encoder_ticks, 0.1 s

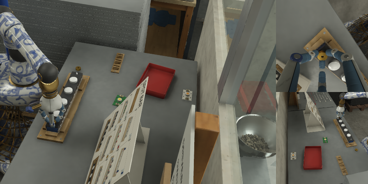R joints 90 29 47 91 -22 69 -143, 322 -395 71, 1 0 -100, -24 97 -1, 23, tips 0 -19 147, 18 9 147, -16 10 146. Torso joints 409. Base. Camera 653 -1353 1110, 0 76 -65, 99 8 10
3075,2373,2579,3086,1801,2836,416,23,0,-19,147,18,9,147,-16,10,146,409,0,0,2048

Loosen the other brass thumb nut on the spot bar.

3066,2365,2564,3087,1811,2834,471,26,0,-21,147,19,10,146,-18,11,146,409,0,0,2048
